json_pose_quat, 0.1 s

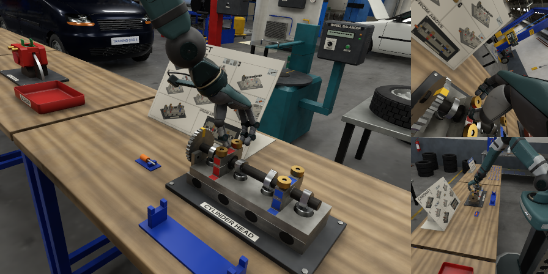R 498 -420 976, -11 -25 -96, 91 -41 0, 33, tips 15 23 124, 21 71 125, 4 72 125. Base. Camera -38 -678 1279, 76 48 -45, 56 -82 7
{"arm": {"position": [0.498, -0.420, 0.976], "rotation": [0.075, 0.832, 0.538, -0.113], "gripper": 0.033, "thumb": [0.015, 0.023, 0.124], "index": [0.021, 0.071, 0.125], "middle": [0.004, 0.072, 0.125]}, "base": [0.000, 0.000, 0.000]}

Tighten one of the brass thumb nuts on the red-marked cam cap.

{"arm": {"position": [0.499, -0.420, 0.976], "rotation": [0.075, 0.832, 0.538, -0.114], "gripper": 0.027, "thumb": [0.015, 0.026, 0.124], "index": [0.021, 0.067, 0.125], "middle": [0.004, 0.069, 0.125]}}
